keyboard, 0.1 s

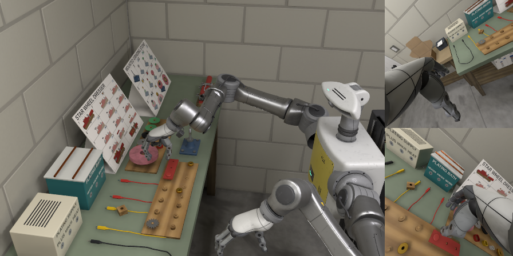R -136 941 1282, 0 100 1, -99 0 15, 55, tips 13 15 134, 25 86 136, 7 87 136, -11 44 71. L 135 882 780, 0 100 0, 100 0 2, 104, tips 9 10 133, 25 -112 135, 7 -113 135, -11 -113 131. Base. Camera 1083, 0 53 85, 100 0 0

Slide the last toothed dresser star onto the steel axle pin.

R> a1 r1 s24
